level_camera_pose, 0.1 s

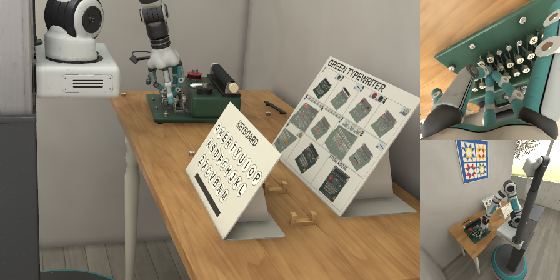R -88 505 1890, 24 97 10, 89 -26 37, 5, tips 0 -10 147, 113 -37 129, 7 9 147, -7 8 147, -111 -36 131. Base. Camera 580, 2 33 94, 100 -7 0
R478626722524597510589474537005t500500500i500500500m500500500r500500500l500500500 B500500500

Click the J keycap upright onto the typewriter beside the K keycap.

R478625721525597507594474524003m497499499r502501500l498499498
